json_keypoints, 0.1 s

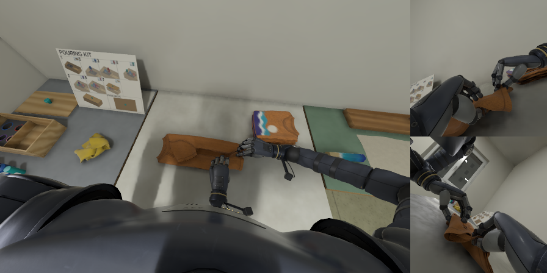R 383 -114 54, 3 75 -67, 3 66 75, 0, tips 16 40 126, 26 52 126, 5 50 126, -13 47 122, -28 49 109. L 324 -58 54, 72 -18 -67, -69 -20 -69, 20, tips 15 -30 124, 21 -64 125, 4 -65 125, -13 -64 122, -28 -66 109. Base. Head 8 60. Camera 116 9 638, 49 7 -87, 14 -99 0
{"right": {"points": [379.2, -203.0, 133.6, 383.1, -120.2, 46.3, 383.7, -106.9, 61.2], "thumb": [16.4, 40.3, 125.7], "index": [25.5, 52.0, 126.3], "middle": [4.8, 49.6, 125.8], "ring": [-12.5, 46.8, 122.0], "little": [-27.7, 49.1, 109.4]}, "left": {"points": [237.8, -36.3, 133.8, 310.7, -61.8, 39.8, 338.3, -53.7, 67.5], "thumb": [15.0, -29.5, 124.2], "index": [20.9, -64.2, 124.9], "middle": [4.1, -64.7, 124.9], "ring": [-12.8, -63.9, 121.9], "little": [-27.8, -65.8, 109.5]}, "base": [0.0, 0.0, 0.000], "head": [0.141, 1.049]}

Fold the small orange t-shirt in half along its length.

{"right": {"points": [379.2, -202.6, 138.1, 383.2, -120.5, 50.1, 383.8, -107.0, 64.9], "thumb": [17.2, 66.1, 114.8], "index": [20.0, 37.1, 120.0], "middle": [5.0, 42.7, 122.1], "ring": [-12.5, 46.7, 122.0], "little": [-27.6, 49.1, 109.4]}, "left": {"points": [222.8, -35.3, 134.7, 292.2, -58.9, 36.7, 325.6, -50.7, 70.1], "thumb": [15.1, -24.9, 124.1], "index": [20.7, -68.7, 125.0], "middle": [4.1, -67.7, 124.9], "ring": [-12.7, -67.9, 121.9], "little": [-27.7, -71.1, 109.4]}, "head": [0.143, 1.047]}
